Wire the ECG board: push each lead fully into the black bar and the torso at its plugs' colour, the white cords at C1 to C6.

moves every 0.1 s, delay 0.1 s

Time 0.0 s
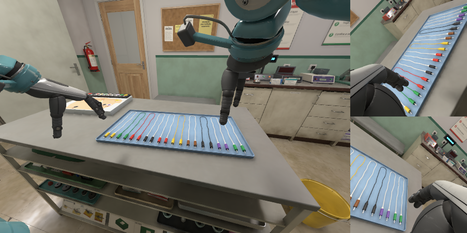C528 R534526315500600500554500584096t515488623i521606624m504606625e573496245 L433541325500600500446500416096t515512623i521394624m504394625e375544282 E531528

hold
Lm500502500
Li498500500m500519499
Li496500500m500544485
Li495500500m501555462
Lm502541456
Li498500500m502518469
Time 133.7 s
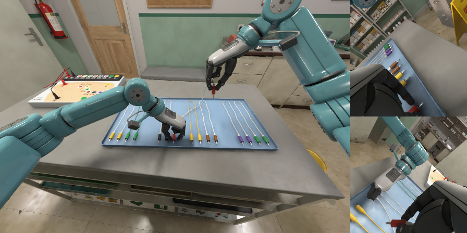C543 R535545340497600500400497504000t516537624i517558625m507545563e592537294 L501588320500600501400500505007t515469624i515438626m507457574e413554297 E500543

Lt500496500i501506500
Lt500496500
Lt500496500i501506499
Lt500501500
Lt500497499i500505498m500500499
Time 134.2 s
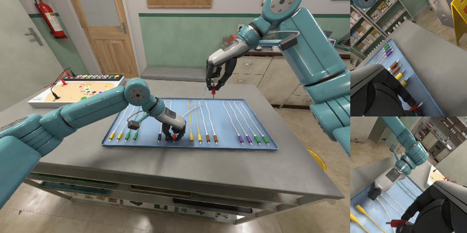C543 R535545340497600500400497504000t516537624i517558625m507545563e592537294 L501588320500600501400500505002t515466624i516442626m507457574e413554297 E500543

Lt501492497i501508497m500500497
Lt501489497i501510497
L500501500m500500497
Lm500500497
Lm500500497
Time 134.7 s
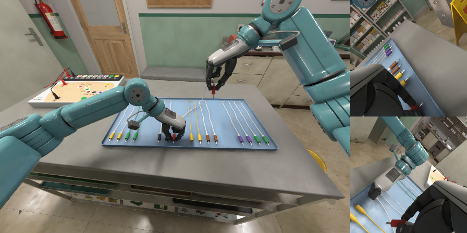C543 R535545340497600500400497504000t516537624i517558625m507545563e592537294 L501588320500600500400500505000t515466624i516444625m507457571e413554297 E500543

Lm500500497
hold
Lm500500497
L500499500
L500496500m500500497
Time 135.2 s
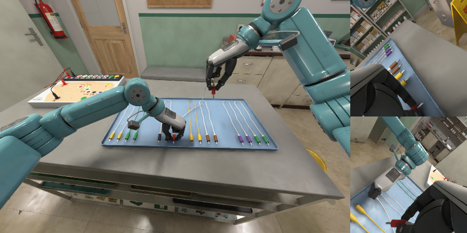C543 R535545340497600500400497504000t516537624i517558625m507545563e592537294 L501588320500600500400500505001t515466624i516444625m507456567e413554297 E500543

R503500503501502499500 L500489500e499491502
R509499509504505499500 L500481499m500499497
R517498517507508498500 L501474503501501499500
R524498524509511497500t503515495 L503469510504502498500
R528498529510513497500e513493493 L505467520510503498500
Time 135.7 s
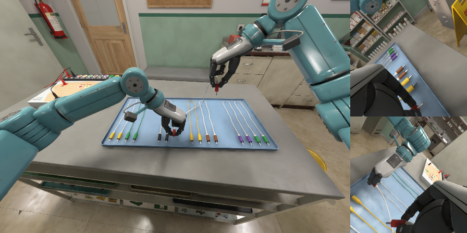C543 R539544344499600505401499511000t516537624i517558625m507545563e594536293 L501581320500600501400500506001t515466624i516444626m507455563e413550298 E500543

R530498530511514497500 L507466531516505497500
R530497530512514496500 L510467538521506496500
R529498530512514496500 L510468541523507496500
R528498530512514497500 L510469542523507496500
R529498530512514497500 L510469543523506495500e512487504
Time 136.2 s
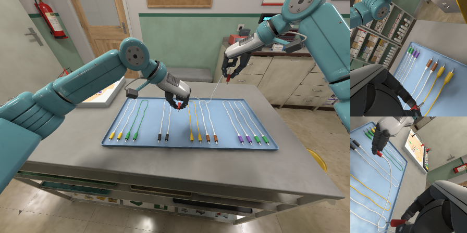C543 R557543362511596525407500537000t517537624i517558625m507545563e599534289 L507562340509594533402504517001t515466624i516444626m507455563e419542301 E500543

R529498530511514496500 L510470543523506495500
R528498530511514496500 L510470543523507496500
R527498529511513497500 L510473541522507496500
R525498528511512497500 L509475537520506496500
R520499522509510497500 L507478532517504496500
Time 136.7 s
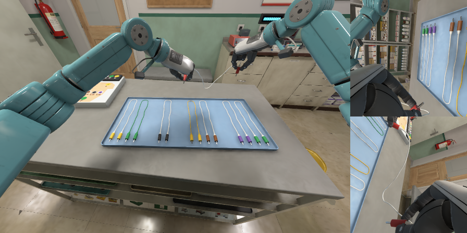C543 R573542378525589539419496559000t517537624i517558625m507545563e601534288 L513546363523573565405503531001t515466624i516444626m507455563e426537303 E500543

R513499515506507498500 L506482526514503497500
R507500509503504499500 L504487520511503498500
R503500504502502499500 L503491513508502499500
L502494508505501499500
hold
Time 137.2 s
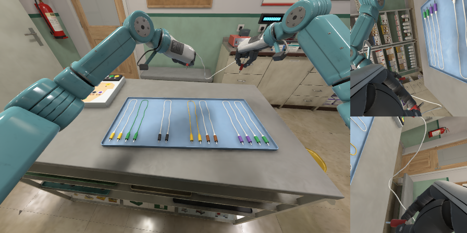C543 R579542384531585543425494566000t517537624i517558625m507545563e601534289 L516537375530557577407500536001t515466624i516444626m507455563e433536304 E500543

L500500501
hold
hold
hold
hold
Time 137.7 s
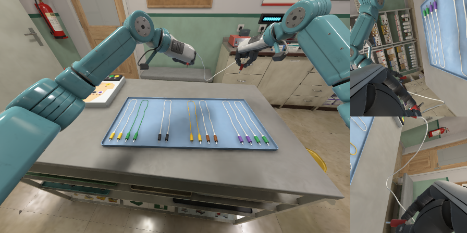C543 R579542384531585543425494566000t517537624i517558625m507545563e601534289 L516537376530556577407500536001t515466624i516444626m507455563e434536304 E500543

hold
hold
B501503501
B503508502
B506514504
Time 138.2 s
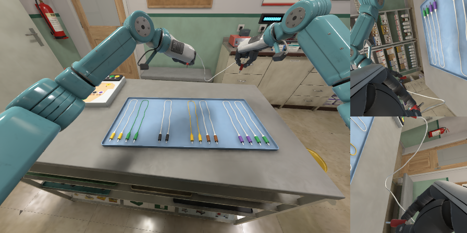C543 R579542384531585543425494566000t517537624i517558625m507545563e601534288 L516537376530556577407500536001t515466624i516444626m507455563e434536304 E500543

B508521506
B510527508
B512532509
B514536510
R499500500 B515541512
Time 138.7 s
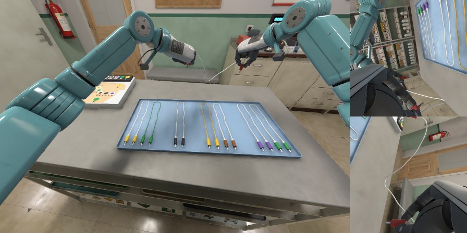C543 R579542384531585543425494566000t517537624i517558625m507545563e603534287 L516537376530556577407500536001t515466624i516444626m507455563e436536303 E500543

B517546514
B519550515
B520554515
B521557516
B522560517
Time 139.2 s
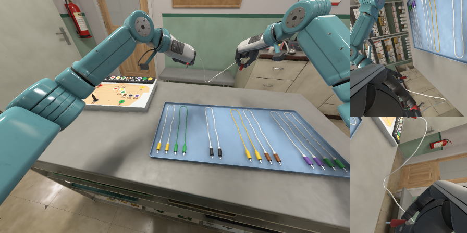C543 R579542384531585543425494566000t517537624i517558625m507545563e605534287 L516537375530556577407500536001t515466624i516444626m507455563e437536303 E500543

B523563518
B523564519
B524565519
B524566519
B524567519
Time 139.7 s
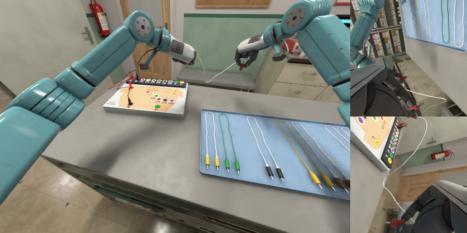C543 R579542384531585543425494566000t517537624i517558625m507545563e601534289 L516537376530556577407500536001t515466624i516444626m507455563e433536304 E500543

B524566519
B524565519
B523564518
B523562518
B522560517
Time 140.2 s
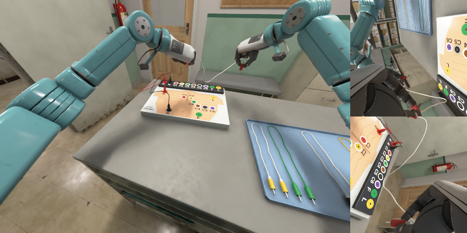C543 R579542384531585543425494566000t517537624i517558625m507545563e605534286 L516537375530556577407500536001t515466624i516444626m507455563e438536303 E500543

B521557516
B520553515
B518549515
B516545513
B515540512
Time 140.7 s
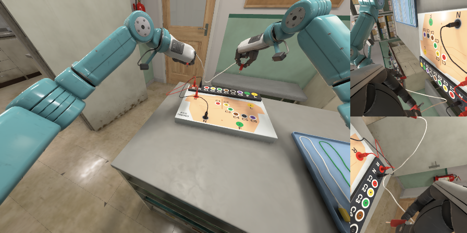C543 R579542384531585543425494566000t517537624i517558625m507545563e604534287 L516537375530556577407500537001t515466624i516444626m507455563e437536303 E500543

B514535510
B512530509
R501500500 B509525507
B507520506
B505514504
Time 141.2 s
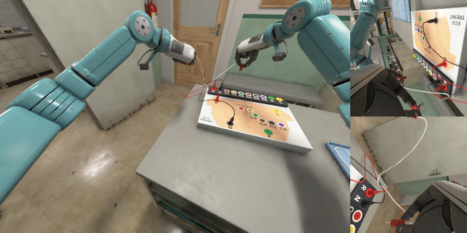C543 R579542384531585543425494566000t517537624i517558625m507545563e601534288 L516537375530556577407500537001t515466624i516444626m507455563e434536304 E500543

Lt502490497i501508497 B503507502
hold
hold
hold
hold
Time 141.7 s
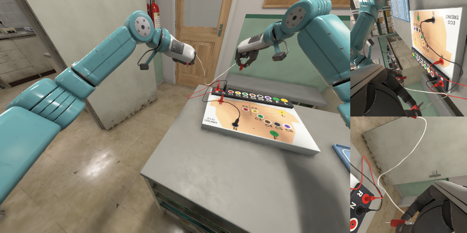C543 R579542384531585543425494566000t517537624i517558625m507545563e601534289 L516537376530556577407500536001t516466624i516444625m507455563e433536304 E500543

hold
hold
hold
hold
hold
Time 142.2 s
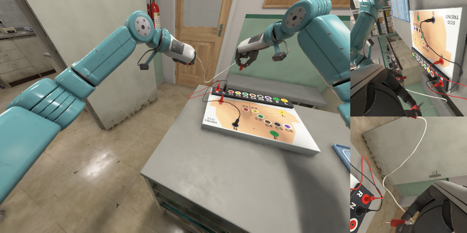C543 R579542384531585543425494566000t517537624i517558625m507545563e601534289 L516537376530556577407500536001t516466624i516444625m507455563e434536304 E500543

hold
hold
hold
hold
hold
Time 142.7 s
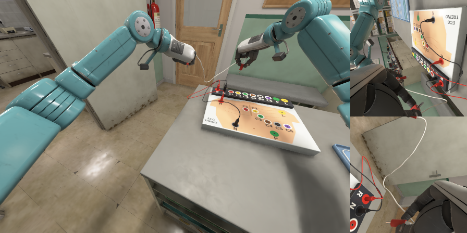C543 R579542384531585543425494566000t517537624i517558625m507545563e601534289 L516537376530556577407500536001t516466624i516444625m507455563e434536304 E500543

hold
hold
hold
hold
R501507503 L504504500
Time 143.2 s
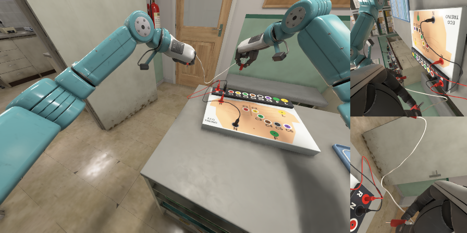C543 R579542384531585543425494566000t517537624i517558625m507545563e601534289 L516537376530556577407500536001t516466624i516444625m507455563e434536304 E500543

R503515506 L509510500
R505525509501499500500 L514516501
R506532511 L517519501500499500500
R505539511 L518520500
R502541510 L516518500
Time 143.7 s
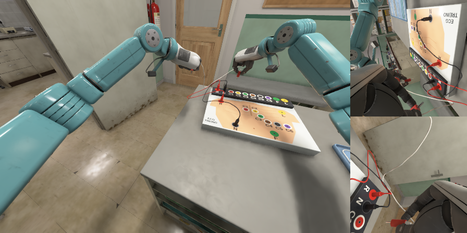C543 R581551387531584544425494565000t517537624i517558625m507545563e601539289 L521543376530556577407500536001t516466624i516444625m507455563e437539304 E500543

R500537507 L512512500
R498528503 L507508500
R498518501 L504504500
R499510501
R500505500500499500500
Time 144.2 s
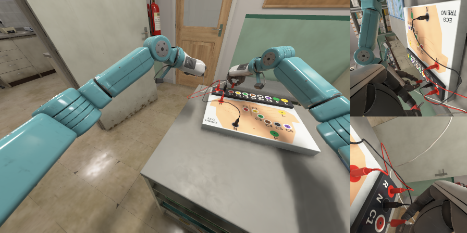C543 R581568390531584544425493565000t517537624i517558625m507545563e600547288 L527549376530556577407500536001t516466624i516444625m507455563e441541304 E500543

R500502500
hold
hold
hold
R500500499499500499500
